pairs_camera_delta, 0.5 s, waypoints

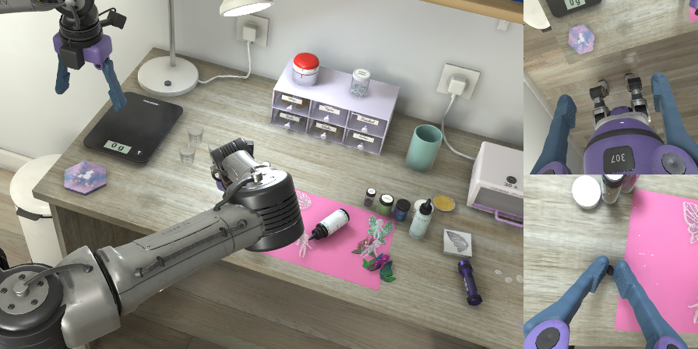R -35 66 1381, 9 44 89, 89 36 -27, 8. L -305 -144 1137, -7 70 71, 94 28 -18, 100. Camera 1053, 7 -70 -71

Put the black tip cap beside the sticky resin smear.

R: position x=+1 y=-13 z=-13 grip=-8 | L: position x=-3 y=+5 z=+6 rotation rx=+0.4 ry=+1.7 rz=+1.1
